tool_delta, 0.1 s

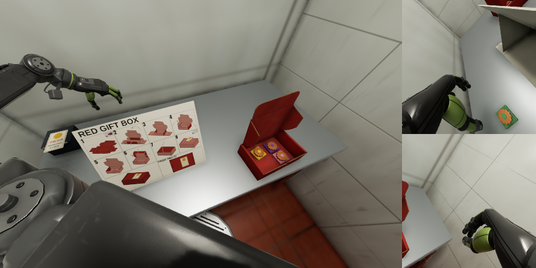R 527 256 183, 24 91 34, 53 -42 74, 3, tips 15 38 125, 24 56 126, 6 55 126, -10 40 66, -21 39 59. L -419 401 476, -7 99 14, -85 1 -52, 80, tips 15 1 124, 23 -94 126, 6 -95 125, -10 -40 66, -21 -39 59. Base. Head 21 53. Camera 1406, 0 80 60, 100 0 0

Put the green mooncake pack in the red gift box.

R500499499500500500500t500500500i500499499m500500500r500500500l500500499 L503520548499498499500t500500500i500500500m500500500r500500500l500500500 B500500500
